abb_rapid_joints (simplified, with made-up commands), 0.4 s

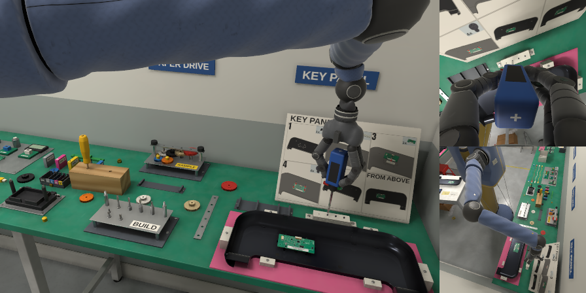R joints 106 60 -129 73 -69 13 -148, 772 -731 164, -2 -2 -100, -33 -94 3, 36, tips 0 -28 176, 15 30 178, -15 30 178. Torso joints 803. Base. Camera -143 -681 680, 84 29 -45, 33 -94 2
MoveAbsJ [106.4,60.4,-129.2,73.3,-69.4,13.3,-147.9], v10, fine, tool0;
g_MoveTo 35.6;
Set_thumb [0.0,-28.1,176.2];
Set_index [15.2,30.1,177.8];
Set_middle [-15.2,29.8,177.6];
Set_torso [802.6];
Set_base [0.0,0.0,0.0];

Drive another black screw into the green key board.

MoveAbsJ [106.1,60.4,-129.2,73.2,-69.3,13.2,-147.9], v10, fine, tool0;
g_MoveTo 20.7;
Set_thumb [0.0,-2.0,166.1];
Set_index [15.2,7.3,170.0];
Set_middle [-15.2,7.0,169.8];
